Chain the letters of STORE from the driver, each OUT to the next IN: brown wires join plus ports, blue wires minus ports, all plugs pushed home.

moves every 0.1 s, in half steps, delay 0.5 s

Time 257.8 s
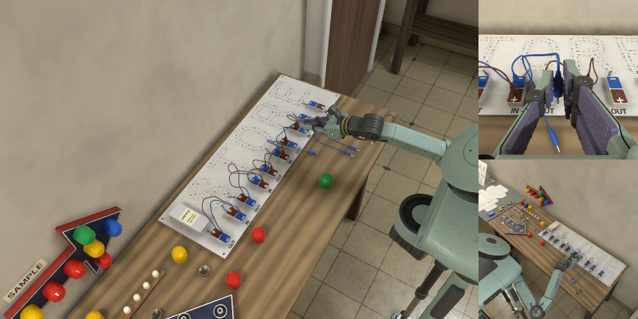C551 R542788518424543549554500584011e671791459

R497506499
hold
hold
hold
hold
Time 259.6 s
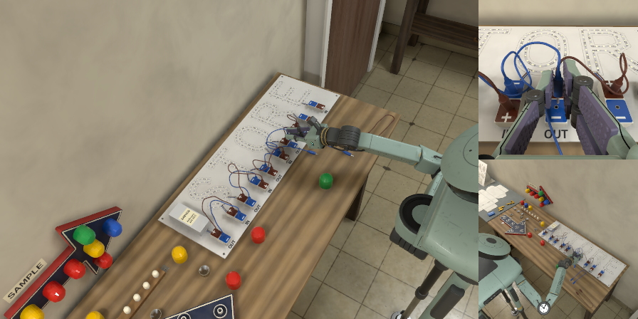C551 R528803520425543550555500584011e658801467

R502502499
hold
hold
hold
R504502499495500493500
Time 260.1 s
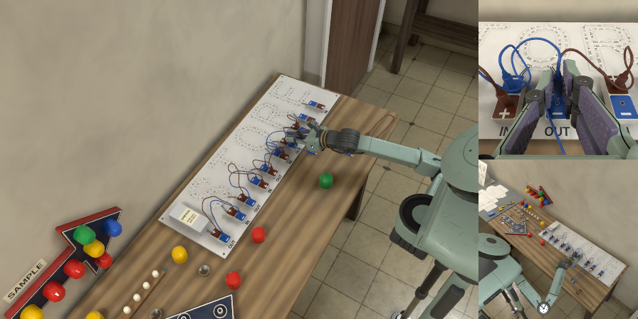C551 R528806520425543549555500584011e658803466

R507500495490500485500e501446519
R507500495481500473500
R506502498474500460500
R500504500469500452500
R497502503464502445500
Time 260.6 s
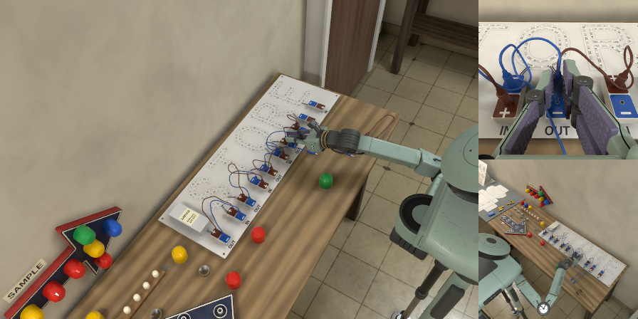C551 R528806520425543550555500584011e659804466

R495502504462508446500
R495500504466514449500
R496500501472514459500
R498500501481510471494
R500500500491506486494
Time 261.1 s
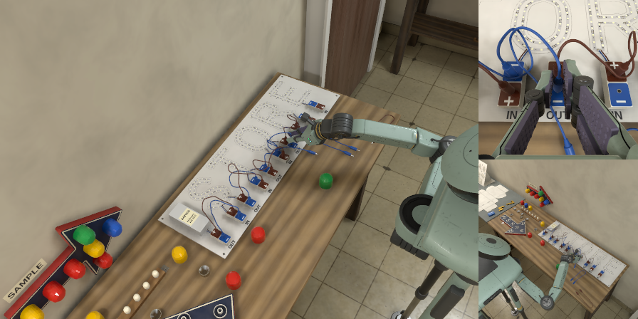C551 R530806519441570539555500584012e652781475

R500498500497502497494
R500498500500500500500
hold
hold
hold
